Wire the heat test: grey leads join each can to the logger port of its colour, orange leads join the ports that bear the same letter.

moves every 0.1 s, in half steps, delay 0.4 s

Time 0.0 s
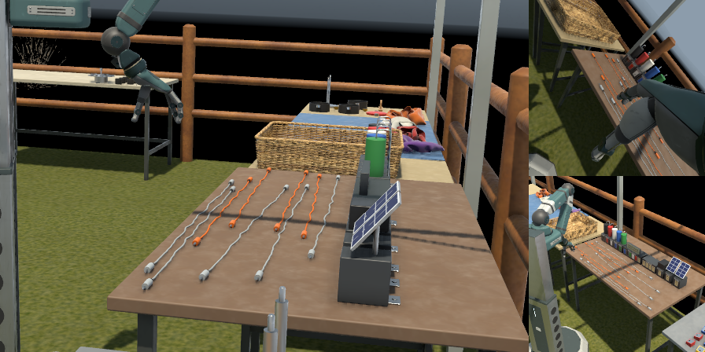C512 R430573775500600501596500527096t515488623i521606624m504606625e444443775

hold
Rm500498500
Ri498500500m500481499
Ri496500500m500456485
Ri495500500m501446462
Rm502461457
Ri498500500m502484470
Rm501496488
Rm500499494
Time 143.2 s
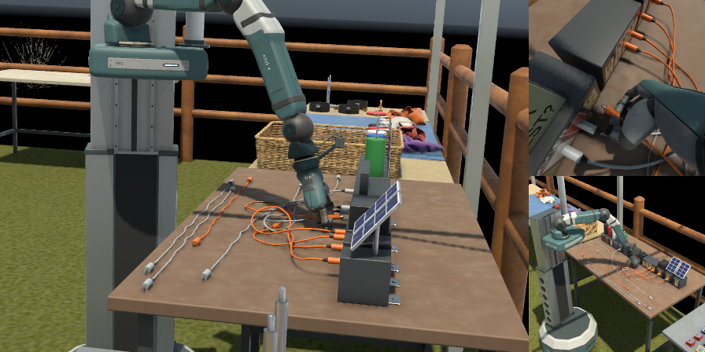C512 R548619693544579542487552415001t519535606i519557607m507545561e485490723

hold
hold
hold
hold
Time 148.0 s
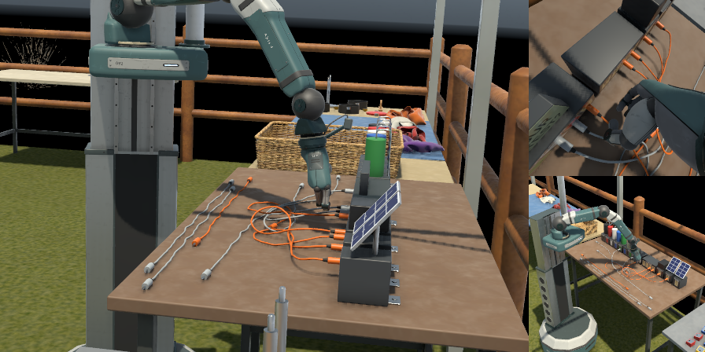C512 R543605690524584550497552414011t517529606i517565608m507544571e482479721

R506500576480448492500
R507498575479448494500
R506498576477448492500
R507498578477450492500
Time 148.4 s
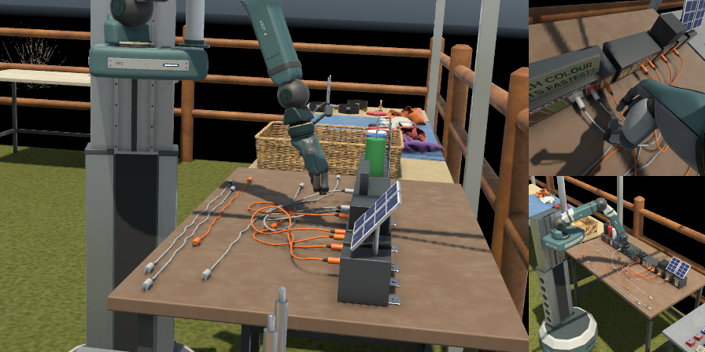C512 R540602705510589544534538414010t518529606i517565608m507543574e482469728

R507500580477450492500
R506500582477450492500
R504500586477450492500
R503500588477452492500
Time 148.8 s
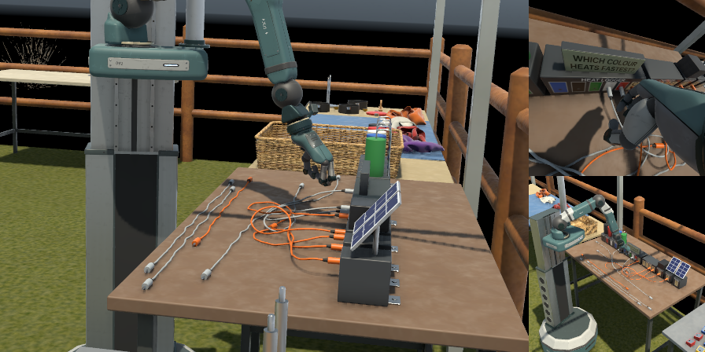C512 R540602720501595530567522429010t518529606i517565608m507543574e485465737

R503500573483462492500
R502500554488474495500
R501500531496486499500
hold
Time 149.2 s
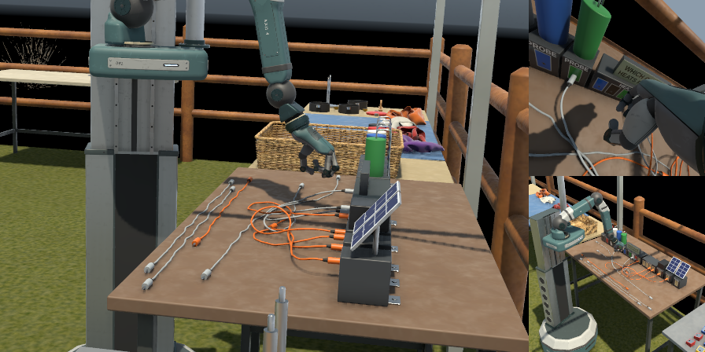C512 R541602736498599512591507458010t518529606i517565608m507543574e488464747

hold
hold
B496500500
B486500500
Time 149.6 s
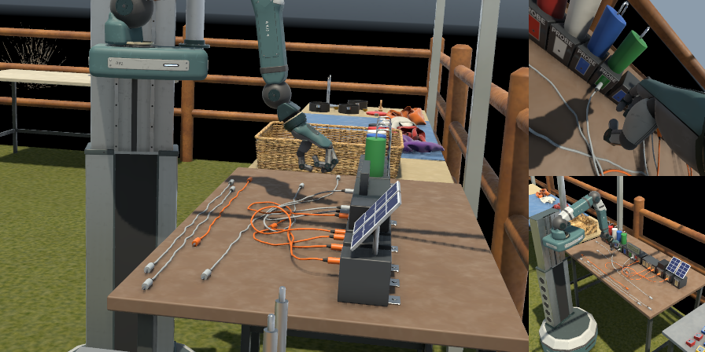C512 R541602748500600502598500478010t518529606i517565608m507543574e490464754

B471500500
B458500500
B448500500
B443500500
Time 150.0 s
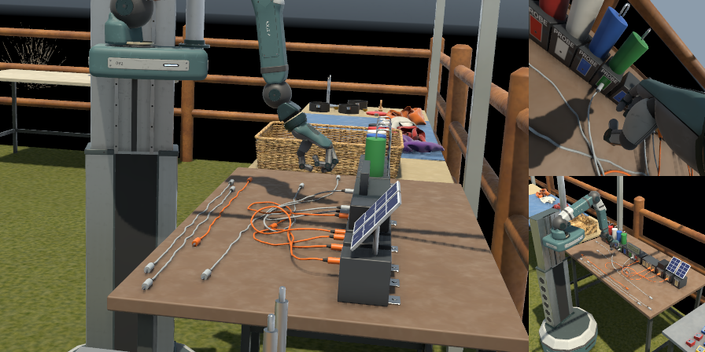C512 R541602748500600502598500478010t518529606i517565608m507543574e490464754

B443500499
B448500499
B456500500
B468500500
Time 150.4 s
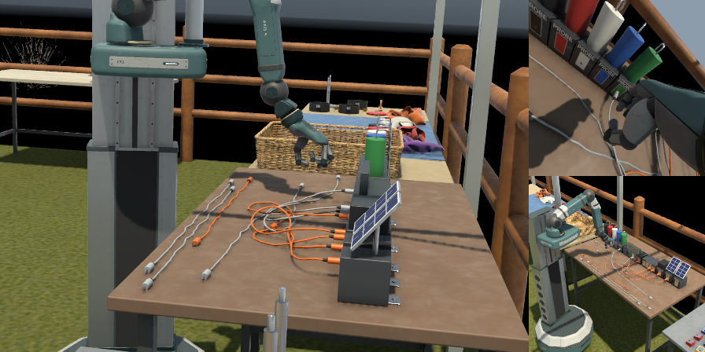C512 R539602765500600502598500478010t518529606i517565608m507543574e488464771

B482500500
hold
hold
hold
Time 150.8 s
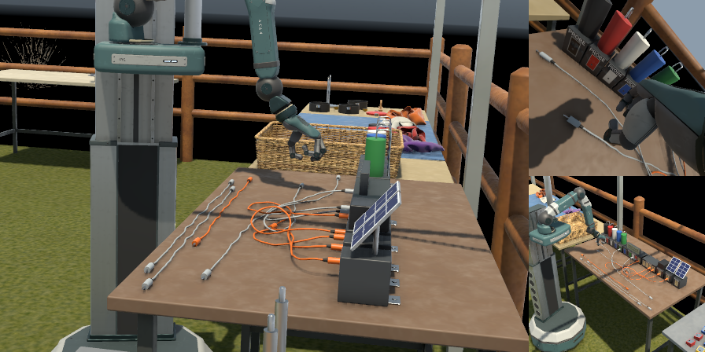C512 R536602788500600502597500478010t518529606i517565608m507543574e485464793

hold
hold
hold
hold
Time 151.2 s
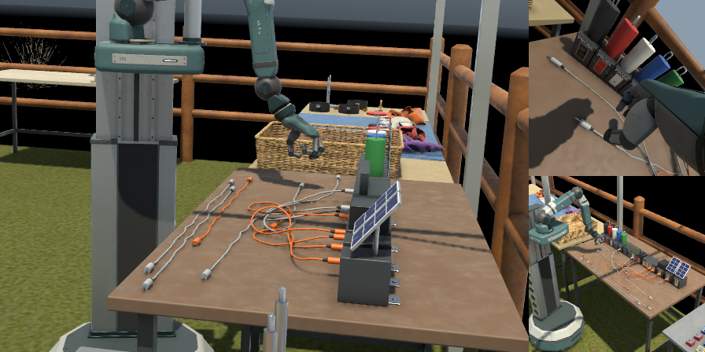C512 R535602792500600502597500478010t518529606i517565608m507543574e484464798

R497514500
R496532502
R494548503
R493556502
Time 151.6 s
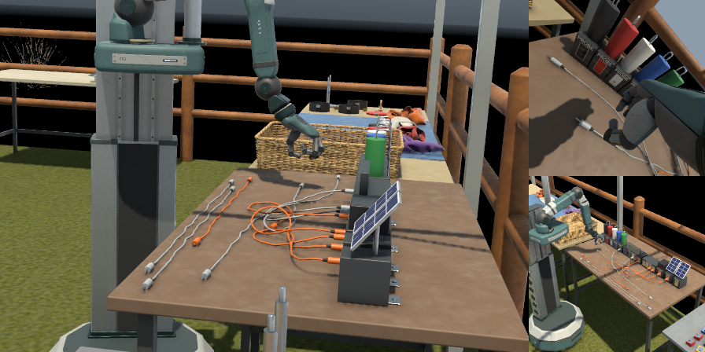C512 R535602792500600502597500478010t518529606i517565608m507543574e484464798

R493552502501502499500
R493544502
R496532502
R499520501
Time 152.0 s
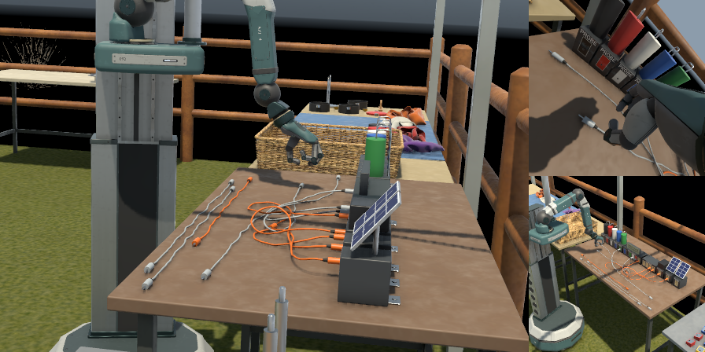C512 R534608792500600502598500478010t518529606i517565608m507543574e486470798

R500510500
R499506499
hold
hold
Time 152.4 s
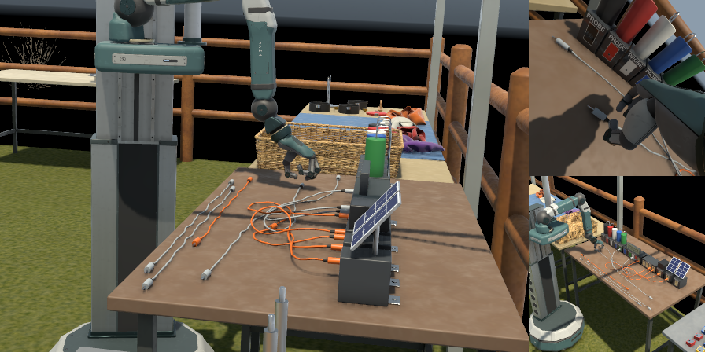C512 R533618793501600503597500477010t518529606i517565608m507543574e489479797

R499500501
hold
hold
hold
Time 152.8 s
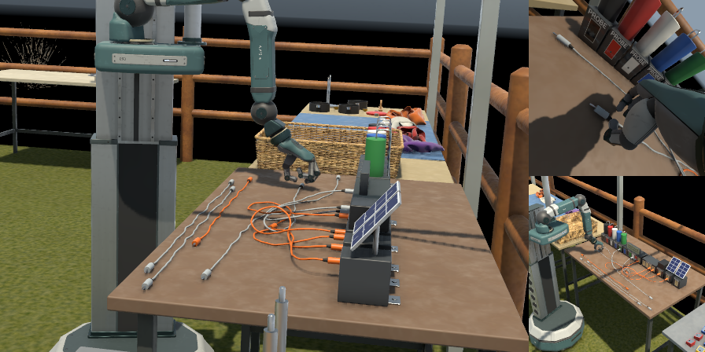C512 R533620793501600503597500477010t518529606i517565608m507543574e489480797

R502506504
R503514511503500500500
R503516514
R502516513500498500500
R500516508
R502514504
R501508501
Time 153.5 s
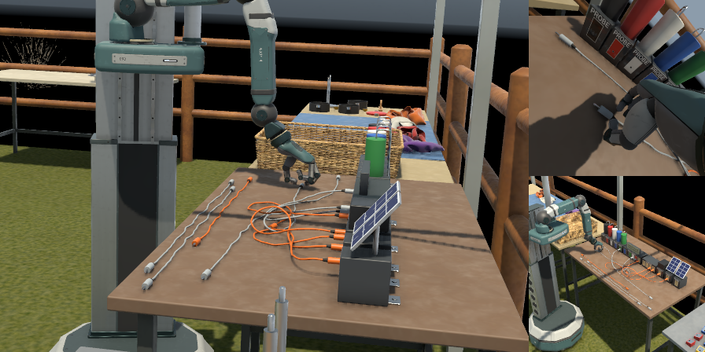C512 R534622794501600504597500477010t518529606i517565608m507543574e490482798

R499504501500500500500
R499502501
hold
Rt500505500i501495500
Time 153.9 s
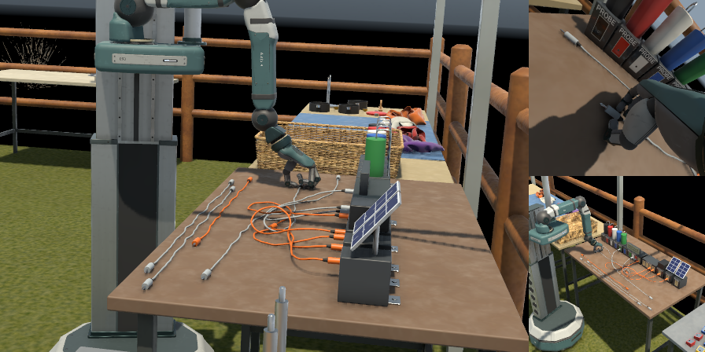C512 R534625796501600504598500478010t518529606i517565608m507543574e491485799

hold
R500502500i501495500
Ri500495500
R499502499t500501500
Rt500501498i500497498
Rt501510494i502490494m500500497
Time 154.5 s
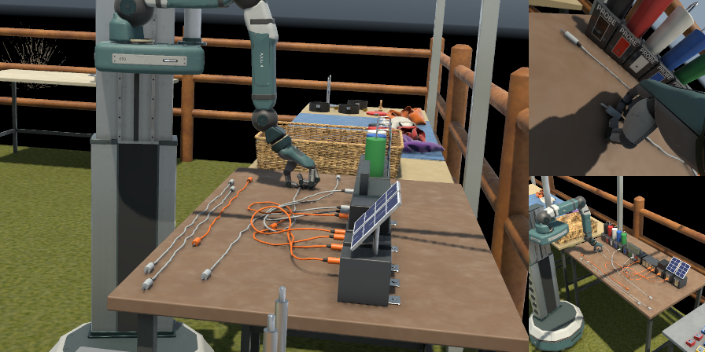C512 R534625796501600504598500478005t518533606i518562608m507543574e491486799

Rt503519488i504483488
Rt503520488i504482488m500500497
R500496500t503521488i504480488m500500497
R500488500m500500497
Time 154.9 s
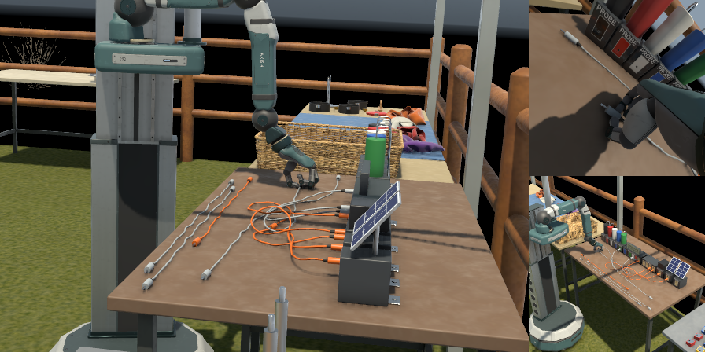C512 R534625796501600504598500478002t518534606i518558607m507543574e491486799

R500476500504506501500i504480487m500500497
R501466499510514504500t503521487m500500497
R504462496520528508500
R505466494529540510500m500500497
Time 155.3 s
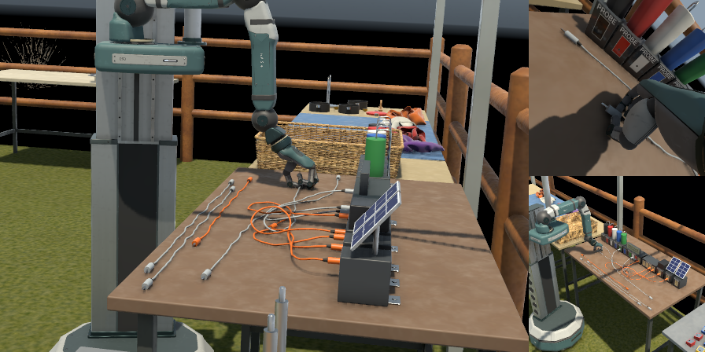C512 R534625796501600504598500478000t518536604i519557606m507543570e491486799

R507470496530546512500
R510474495529546513500
R513476495527546512500i504480486m500501498
R513480495526548513500
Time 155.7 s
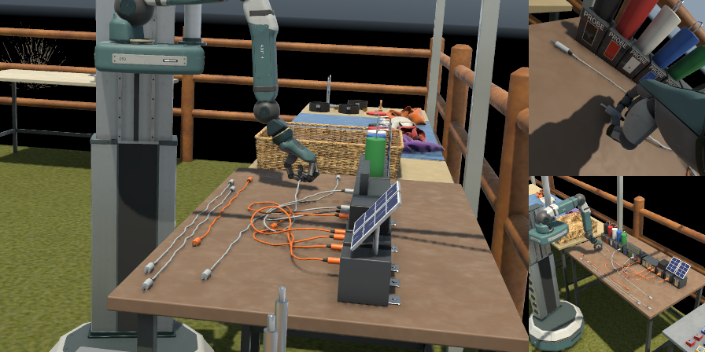C512 R534619796499599512594505467000t518536605i519557607m507543566e489479798

R514482497526548513500
R514482497523548513500
R514482497522550515500
R517484497520550513500
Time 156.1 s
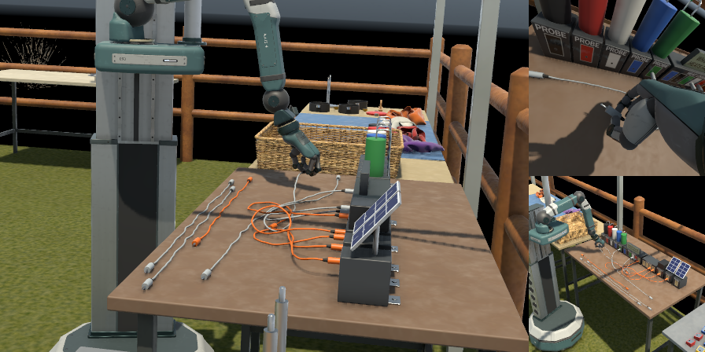C512 R536613796498594534576524440000t517536605i519557607m507544564e487473797

R518484498517550514500
R520486499518552516500
R525490499515550516500
R527496500512548514500
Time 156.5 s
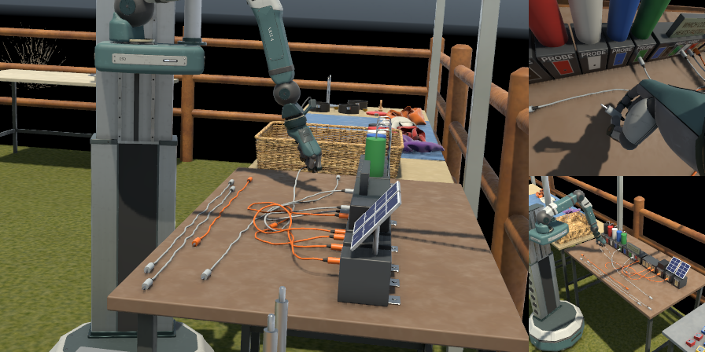C512 R540608796504586551546543423000t517536605i519557607m507544563e487471797

R521502501509536511500
R517510499506524508500
R523528499502514504500
R531546499501506501500
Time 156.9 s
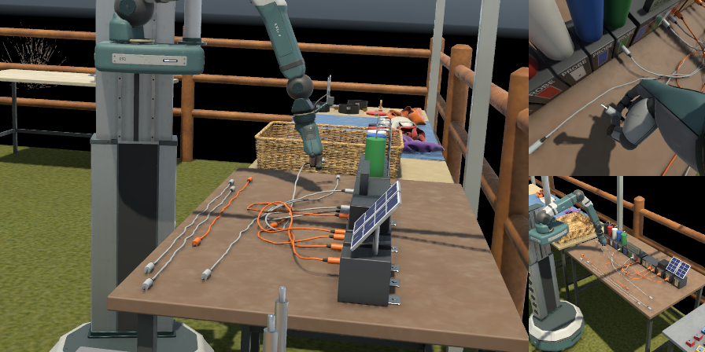C512 R545605796516580557509557418000t517536605i519557607m507544563e487471798

R545552496
R554546492
R542528493
R527512495
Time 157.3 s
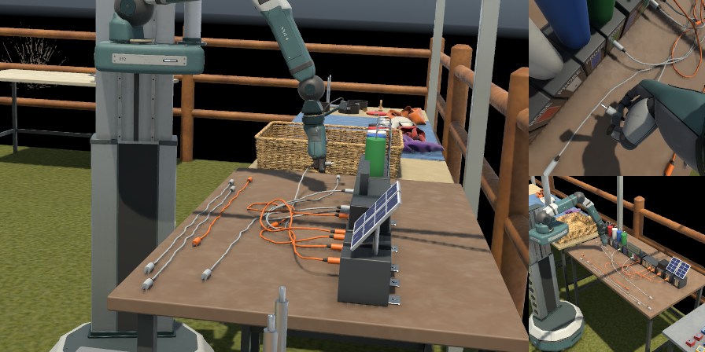C512 R550608796523579557489560421000t517536605i519557607m507544563e489477799

R517504497
R510502498
hold
hold
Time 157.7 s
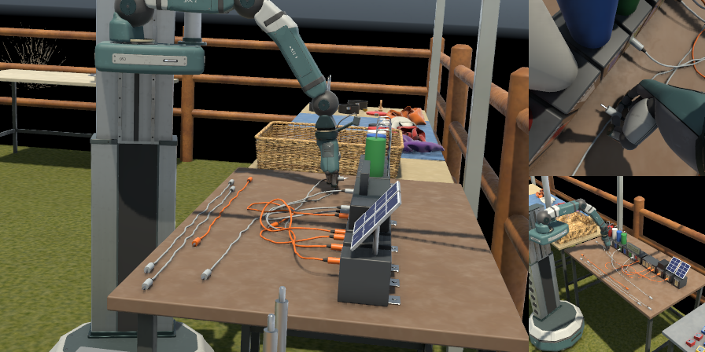C512 R560618795522579557488560421000t517536605i519557607m507544563e491492799

hold
R506496497502502513500
R510494495505504524500
R508496497503504517500
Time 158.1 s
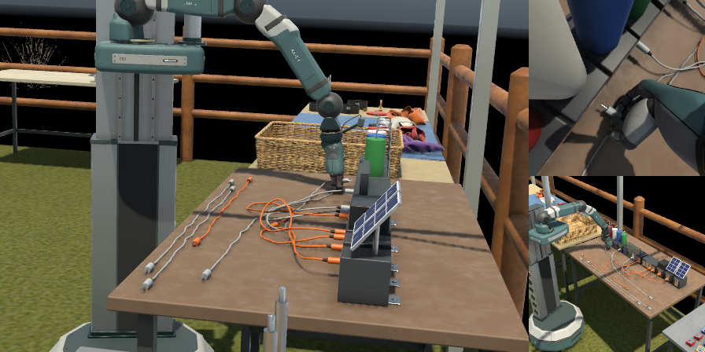C512 R563618795523579557488560421000t517536605i519557607m507544563e492495799

R507498498
R507498501
R508500500500502497500
R510502498500504494500
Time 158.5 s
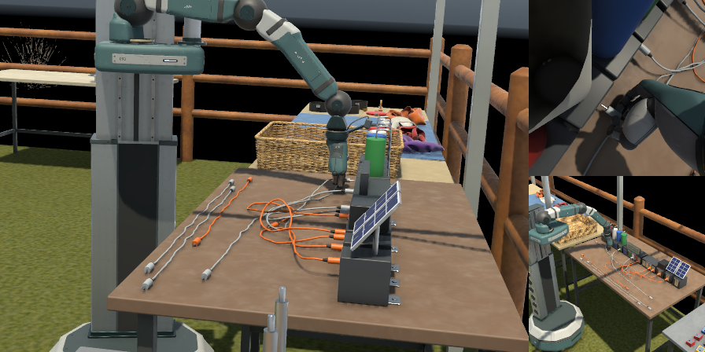C512 R564618794516580558480560423000t517536605i519557607m507544563e492499799

R510500498498506493500t504520488i504480485m500501500
R506500500
hold
hold
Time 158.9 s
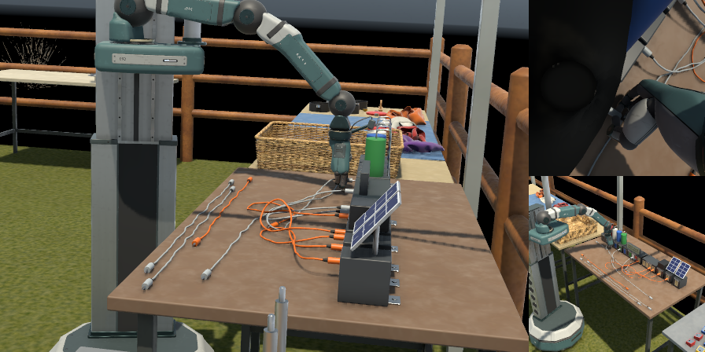C512 R566618794517580558479560423000t517536605i519557607m507544563e492502799

R503498500
hold
R506496500500502497500
R511496500500504494500
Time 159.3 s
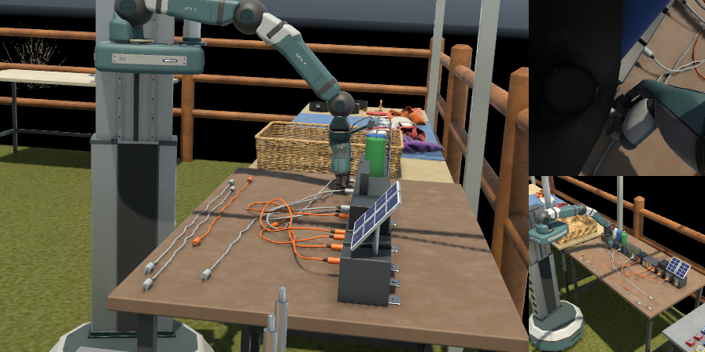C512 R566618794520580557479560423000t517536605i519557607m507545563e492502799

R511496500500504494500
R511496500500504494500
R514496499498504493500
R517496499498504493500
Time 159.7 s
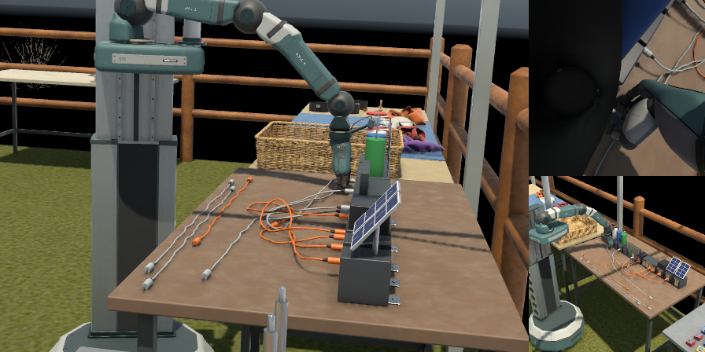C512 R567618794522579557479561423000t518536605i519557607m507545563e492502799

R520494499498504493500
R518496501500504494500
R517494499
R516494501
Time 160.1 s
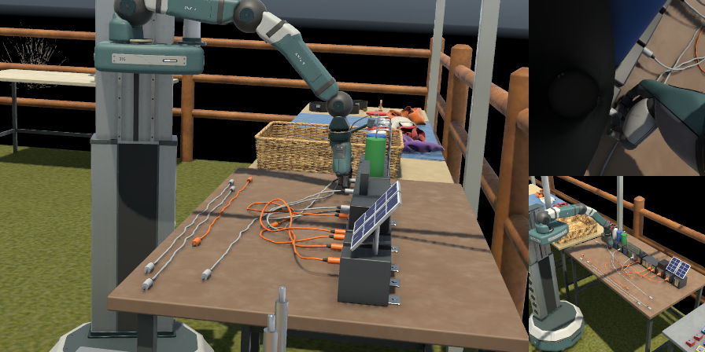C512 R569618794527579556479561424000t517536605i519557607m507545563e492501799

R516494501500498497500t504520487
hold
hold
R506496500500500500500t504515492i503483490
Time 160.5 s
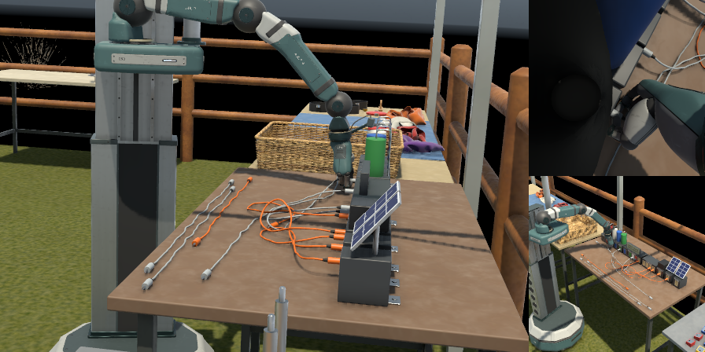C512 R570618794530578555478562424000t516537605i519557607m507545563e492501799

R497498500t501505498i501493497
R497498500t500499500i500501500
R497496497500500500500t500497500i500502499
R488486492500502500500t500495500i500504499
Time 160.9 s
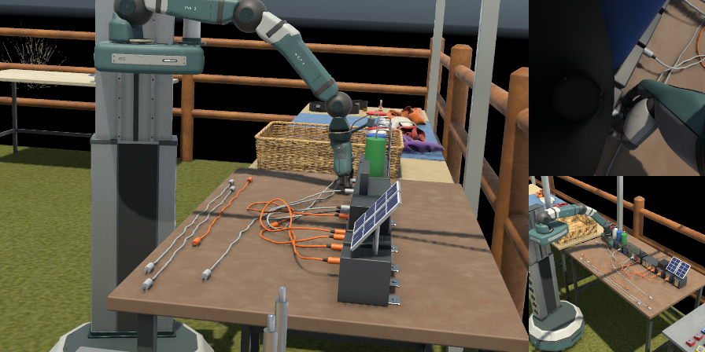C512 R570618794530578555478562424000t515537604i519558607m507545563e492501799

R477474484t500493502i499506499m500499505
R461460480499496499500t501495501i499505500m500498507
R447452483497486494500i499502501m500498507
R438454497493470490500m499500506
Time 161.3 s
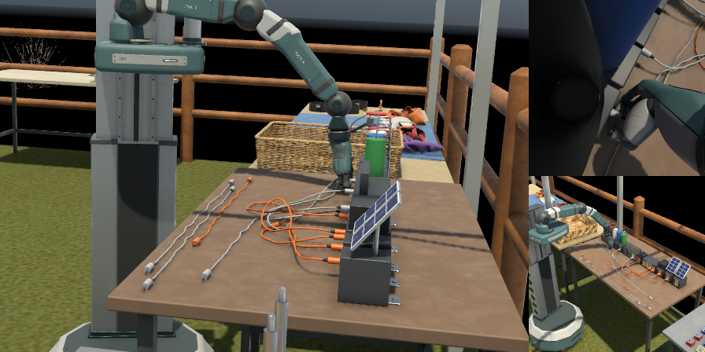C512 R569617793531578555478562424004t516534605i519560608m507545563e492499799

R438460511488456486500t501500500
R456472530487448485500m500500503
R476484546485448486500
R495492553485448489500m500500501
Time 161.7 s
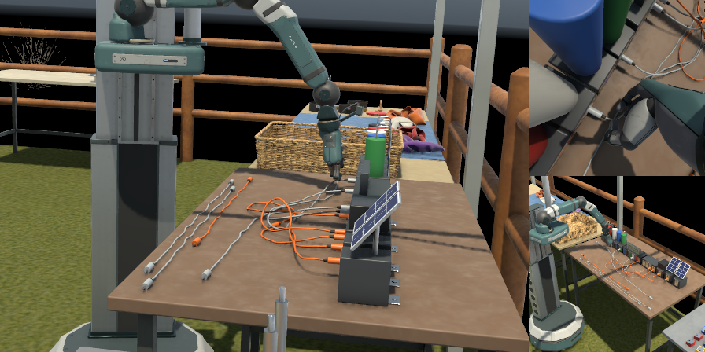C512 R560608790530578555485561422011t516529606i517565608m507543570e490485796

R505496554484448488500
R510500553484448488500
R515500555483448486500
R515502555483450486500
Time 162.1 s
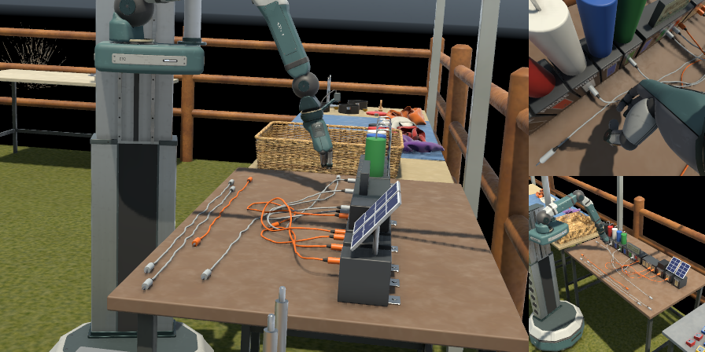C512 R551603797517581556523552418011t517529606i517565608m506543574e487471798

R515502555483450486500
R515502555481450485500
R515504555481452485500
R515510557478452485500
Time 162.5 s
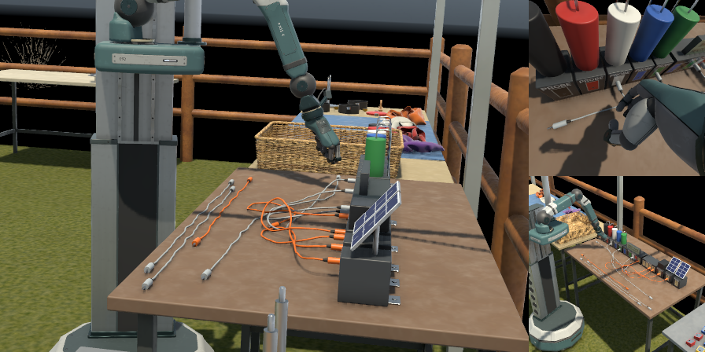C512 R553603808504587549559538428011t517529606i517565608m506543574e488471804

R516516556478452485500
R522528550477454484500
R523540543477458484500
R518542528483468486500
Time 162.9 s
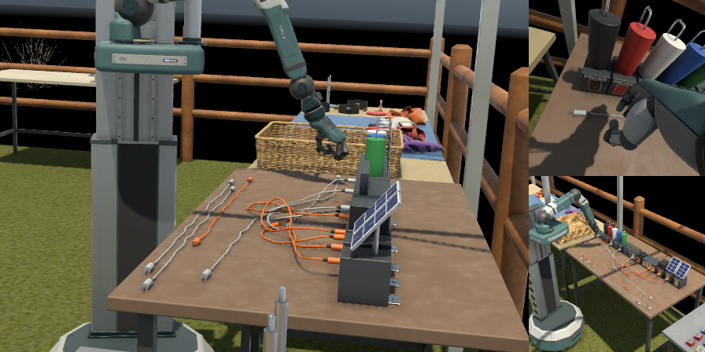C512 R556604819497593536585521451011t517529606i517565608m506543574e489472811

R513536512487480491500
R510524504493488493500
R506518503496494496500
R504518501
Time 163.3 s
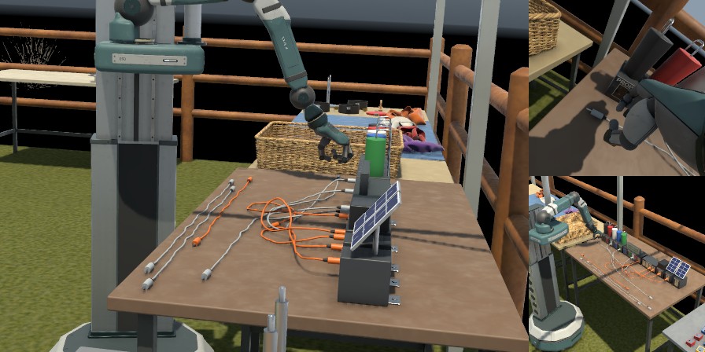C512 R561611828499598519598505481011t517529606i517565608m506543574e491480817

R506518500
R504514498
R504508498
hold
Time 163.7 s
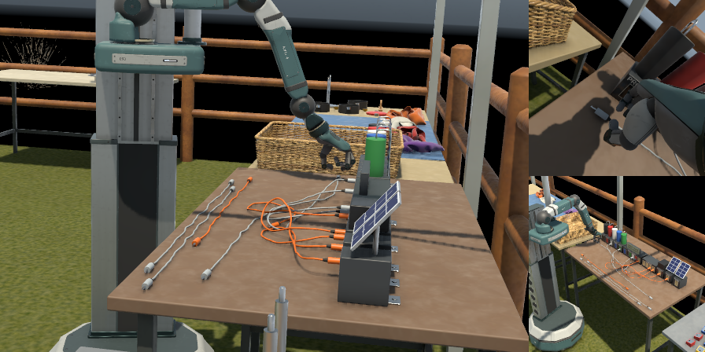C512 R563617829502599514599500489011t517529606i517565608m506543574e492487819

hold
hold
R500508503
R502516507501500501500
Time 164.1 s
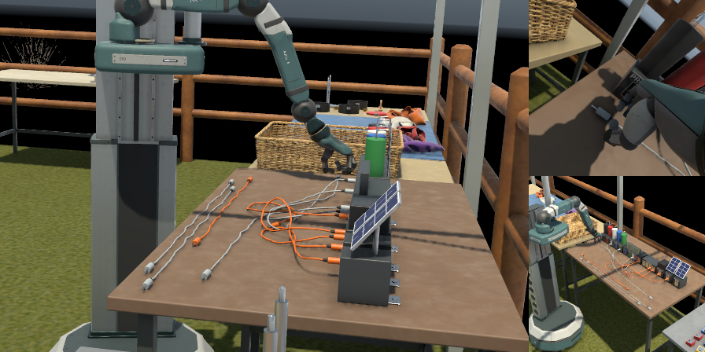C512 R564620829502599514599500488011t517529606i517565608m506543574e492490819

R502518510
R503516511
R500518508
R502514504
R499508501
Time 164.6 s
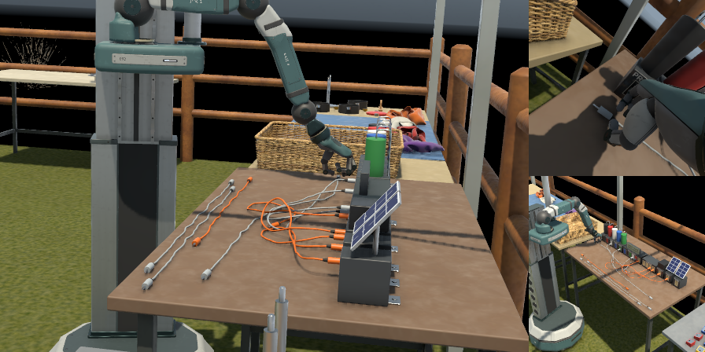C512 R564622829501599514599500488011t517529606i517565608m506543574e492492819

hold
hold
hold
Rt500505500i500495500
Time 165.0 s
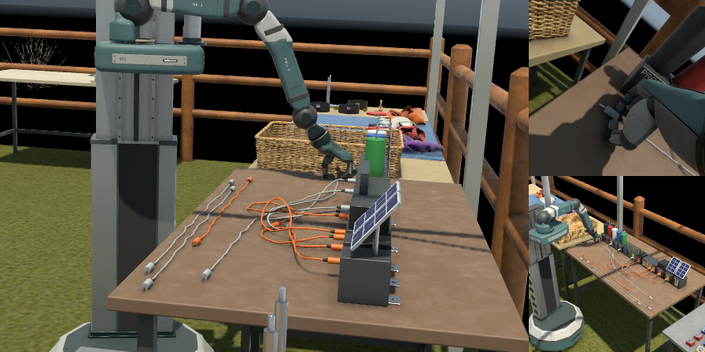C512 R565625831501599514599500489011t517529606i517565608m506543574e493496820

R499504499
Ri500495500
Ri500495500
hold
Rt500498500i500500501
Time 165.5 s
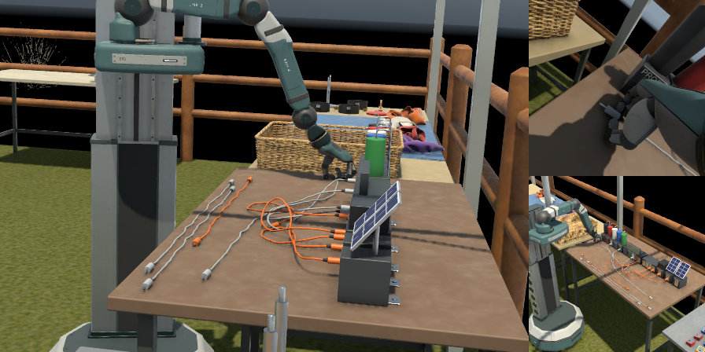C512 R565625831501599515599500489007t517531606i518563608m506543574e493496820

R497504500t501506497i501493496m500500499
Rt502516492i503486491m500500497
R499498501t503522487i504481486m500500497
R500490500500500500500t503520488i504482488m500500497
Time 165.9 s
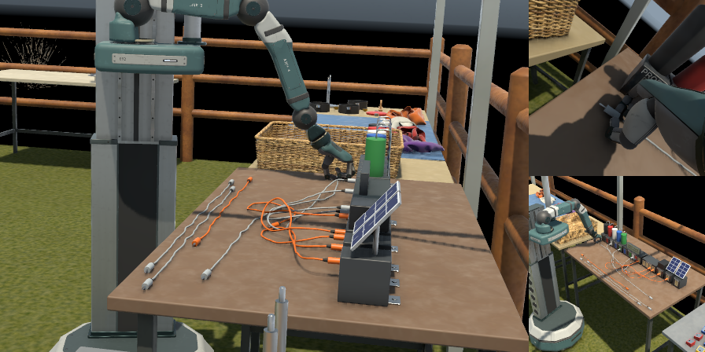C512 R565625831501599515599500489003t517533606i518559608m506543574e493496820

R501474499503506503500t503520488i504480487m500500497
R500462497510514507500t503519490i504481489m500500497
R497460494519528512500t502515492i503484491m500500497
R494464489525540518500t501511494i502487493m500500497
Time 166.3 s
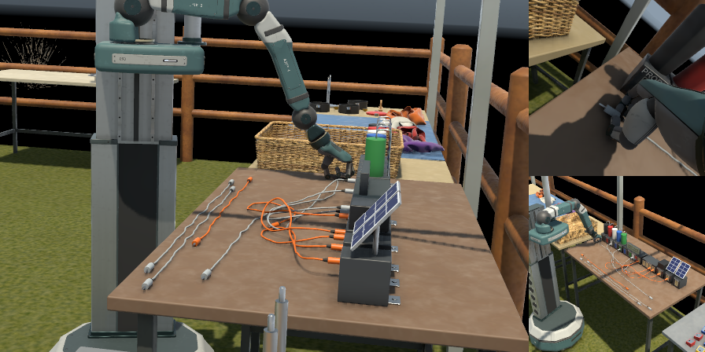C512 R564625831501599515599500489000t518536604i519557606m506543571e493496820

R491470486526548522500t501508496i502490495m500500497
R490474485526550522500m500500497
R488476483525550520500m500500497
R485480481522550520500
